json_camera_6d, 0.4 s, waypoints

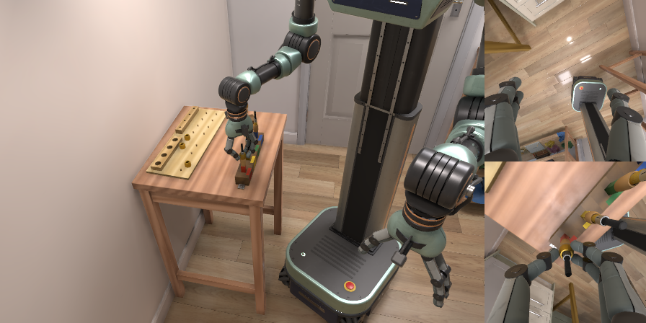R 0 -25 1171, 9 75 66, 86 -40 33, 17, tips 0 -18 146, 12 16 147, -12 16 147. L 292 201 661, 6 76 65, -72 -42 56, 126, tips 0 75 145, 12 -74 147, -12 -74 147. Base. Camera 850, -6 -76 -65
{"right": {"position": [0.000, -0.025, 1.171], "rotation": [-0.510, -0.532, 0.675, 0.855, -0.397, 0.333], "gripper": 0.017, "thumb": [0.000, -0.018, 0.146], "index": [0.012, 0.016, 0.147], "middle": [-0.012, 0.016, 0.147]}, "left": {"position": [0.292, 0.201, 0.661], "rotation": [-0.693, 0.499, -0.520, -0.719, -0.417, 0.556], "gripper": 0.126, "thumb": [0.000, 0.075, 0.145], "index": [0.012, -0.074, 0.147], "middle": [-0.012, -0.074, 0.147]}, "base": [0.000, 0.000, 0.000]}

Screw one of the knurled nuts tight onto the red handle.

{"right": {"position": [-0.001, -0.025, 1.172], "rotation": [-0.131, -0.632, 0.764, 0.987, -0.159, 0.038], "gripper": 0.000, "thumb": [0.000, -0.005, 0.140], "index": [0.012, 0.004, 0.143], "middle": [-0.012, 0.007, 0.144]}, "left": {"position": [0.292, 0.201, 0.661], "rotation": [-0.693, 0.499, -0.521, -0.719, -0.417, 0.557], "gripper": 0.126, "thumb": [0.000, 0.075, 0.145], "index": [0.012, -0.074, 0.147], "middle": [-0.012, -0.074, 0.147]}, "base": [0.000, 0.000, 0.000]}
